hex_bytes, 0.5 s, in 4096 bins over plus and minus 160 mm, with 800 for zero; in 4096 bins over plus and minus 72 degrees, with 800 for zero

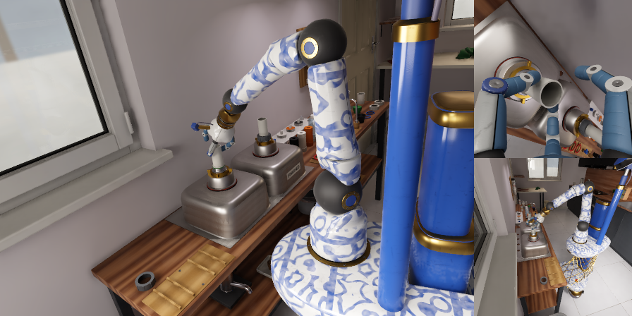R -143 422 1021, -42 75 52, 40 -36 84, 53, tips 0 -28 146, 37 22 147, -29 16 147. Base. Camera 688, -6 42 91, 99 14 0

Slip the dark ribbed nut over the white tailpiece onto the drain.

80080080080080080081580076B80182C8138007B28337F3800800800
